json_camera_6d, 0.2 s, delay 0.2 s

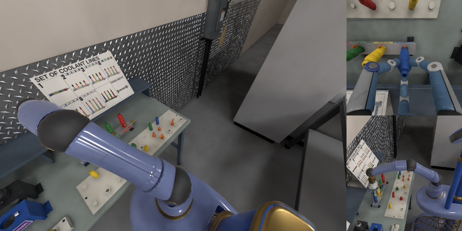R -508 142 648, 2 67 74, -94 27 -23, 23, tips 0 -19 145, 17 10 145, -18 11 145. Base. Camera 729, 0 -68 -74
{"arm": {"position": [-0.508, 0.142, 0.648], "rotation": [0.353, 0.687, -0.636, -0.935, 0.272, -0.225], "gripper": 0.023, "thumb": [0.000, -0.019, 0.145], "index": [0.017, 0.010, 0.145], "middle": [-0.018, 0.011, 0.145]}, "base": [0.000, 0.000, 0.000]}

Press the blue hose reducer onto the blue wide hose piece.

{"arm": {"position": [-0.508, 0.142, 0.650], "rotation": [0.352, 0.684, -0.639, -0.936, 0.275, -0.222], "gripper": 0.026, "thumb": [0.000, -0.020, 0.145], "index": [0.019, 0.011, 0.146], "middle": [-0.019, 0.011, 0.145]}, "base": [0.000, 0.000, 0.000]}
